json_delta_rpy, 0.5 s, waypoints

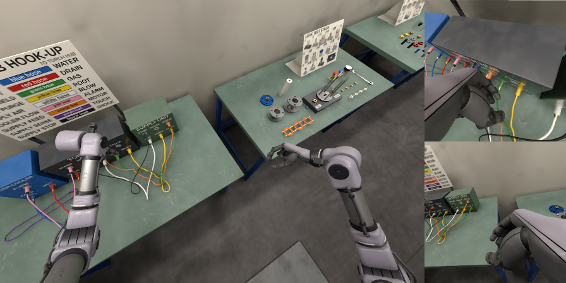R 421 -242 279, -29 63 -72, 95 27 -15, 23, tips 15 28 125, 22 66 125, 5 66 125, -11 40 66, -27 38 59. L 497 474 184, 10 -46 -88, -9 -89 46, 23, tips 15 -28 124, 22 -66 126, 5 -65 125, -11 -40 66, -27 -38 60. Base. Head 0 64. Camera 222 0 874, 44 0 -90, 0 -100 0

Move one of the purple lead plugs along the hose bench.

{"right": {"position": {"x": 0.2, "y": 0.0, "z": 0.1}, "rotation": {"roll": -0.1, "pitch": 0.0, "yaw": 0.0}, "thumb": {"thumb_x": 0.1, "thumb_y": 0.1, "thumb_z": 0.0}, "index": {"index_x": 0.1, "index_y": -0.1, "index_z": 0.0}, "middle": {"middle_x": 0.0, "middle_y": 0.1, "middle_z": -0.4}, "ring": {"ring_x": -0.2, "ring_y": 0.0, "ring_z": 0.1}, "little": {"little_x": -0.3, "little_y": 0.0, "little_z": -0.4}}, "left": {"position": {"x": -112.7, "y": 148.7, "z": -10.2}, "rotation": {"roll": 12.7, "pitch": 1.6, "yaw": -32.2}, "thumb": {"thumb_x": 0.1, "thumb_y": 0.0, "thumb_z": 0.0}, "index": {"index_x": 0.4, "index_y": -0.7, "index_z": 0.0}, "middle": {"middle_x": 0.0, "middle_y": 0.4, "middle_z": 0.1}, "ring": {"ring_x": -0.2, "ring_y": -0.3, "ring_z": -0.7}, "little": {"little_x": -0.3, "little_y": 0.0, "little_z": 0.2}}, "base": {"forward": 0.1, "left": -0.1, "turn_left": 0.0}, "head": {"pan": 0.1, "tilt": 0.0}}
